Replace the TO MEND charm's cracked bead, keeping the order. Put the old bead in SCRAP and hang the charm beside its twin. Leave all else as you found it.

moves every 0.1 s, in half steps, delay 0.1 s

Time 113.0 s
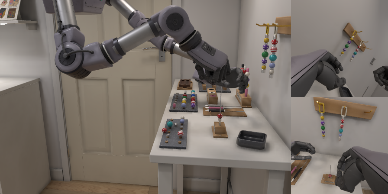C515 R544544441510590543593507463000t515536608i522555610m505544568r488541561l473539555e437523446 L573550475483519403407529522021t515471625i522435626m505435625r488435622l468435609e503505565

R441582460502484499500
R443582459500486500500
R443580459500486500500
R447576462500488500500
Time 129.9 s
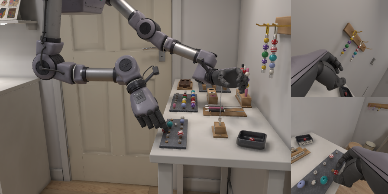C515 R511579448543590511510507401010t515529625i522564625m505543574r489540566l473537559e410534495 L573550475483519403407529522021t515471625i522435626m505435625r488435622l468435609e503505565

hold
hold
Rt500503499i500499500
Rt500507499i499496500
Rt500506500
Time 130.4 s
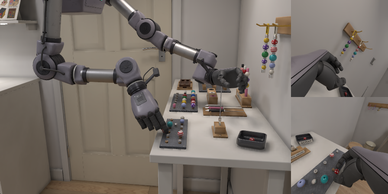C515 R511579448543590511510507401008t515530624i522564625m505543574r489540566l473537559e410534495 L573549475483519403407529522021t515471625i522435626m505435625r488435622l468435609e503505565

Ri499495500
Rt500499500i500499500
Rt501503499i500496499m500500499r500500499l500500499
Rm500500497r500500497l500500498
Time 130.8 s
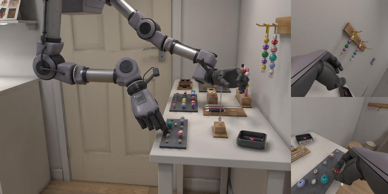C515 R511579448543590511510507401004t515533625i522561626m505543574r489540566l473537559e410534495 L573549475483519403407529522021t515471625i522435626m505435625r488435622l468435609e503505565

Rt501505499i500496499
Rm500500497r500500497l500500498
Ri500496499m500500497r500500497l500501498
Rr500501498
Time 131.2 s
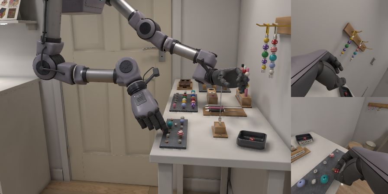C515 R511579448543590511510507401002t515535624i522560626m505543571r489540563l473537557e410534495 L573549475483519403407529522021t515471625i522435626m505435625r488435622l468435609e503505565

R500498500l500501499
R500488500
R502474499
R509462500500494500500
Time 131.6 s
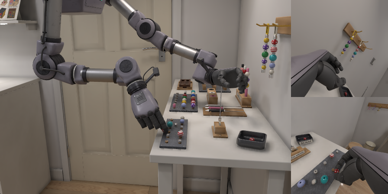C515 R511578448543590511510507401002t515535624i522560626m505543569r488541561l473539555e410534495 L573550475483519403407529522021t515471625i522435626m505435625r488435622l468435609e503505565

R518456500500486500500
R529454499500476500500
R537456497500468500500
R539458498500464500500
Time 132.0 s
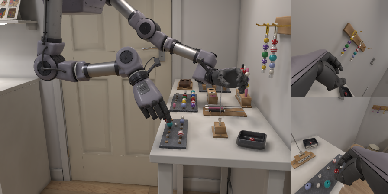C515 R515568448541590516523507403002t515535624i522560626m505543569r488541561l473539555e413534490 L573550475483519403407529522021t515471625i522435626m505435625r488435622l468435609e503505565

R539460498500464500500
R540458500500464500500
R540458500500462500500
R539458498500462500500
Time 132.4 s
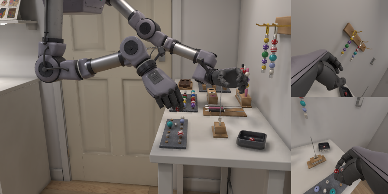C515 R524560448535590526548507413002t515535624i522560626m505543569r488541561l473539555e419534479 L573550475483519403407529522021t515471625i522435626m505435625r488435622l468435609e503505565

R539458498500464500500
R539458498500464500500
R540458500500464500500
R540458500500464500500
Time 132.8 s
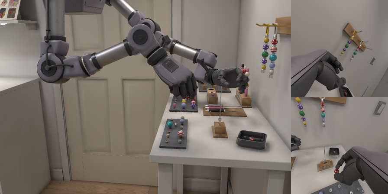C515 R532551448526590535570507429002t515535624i522560626m505543569r488541561l473539555e427532466 L573550475483519403407529522021t515471625i522435626m505435625r488435622l468435609e503506565

R540460500502464499500
R540462500502464499500
R545464500500466500500
R553474502500474500500
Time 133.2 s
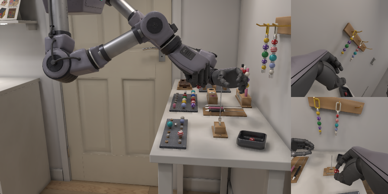C515 R540542448516590540587507450002t515535624i522560626m505543569r488541561l473539555e438528456 L573550475483519403407529522021t515471625i522435626m505435625r488435622l468435609e503505565

R561486505500484500500
R557500507
R547506505
R531512504
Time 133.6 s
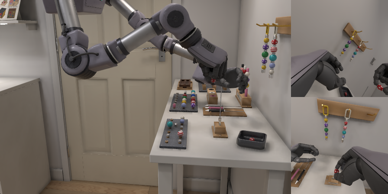C515 R552540449512590542591507460002t515535624i522560626m505543569r488541561l473539555e452527459 L573549475483519403407529522021t515471625i522435626m505435625r488435622l468435609e503505565

R521514502
R512510501
R504504500
hold
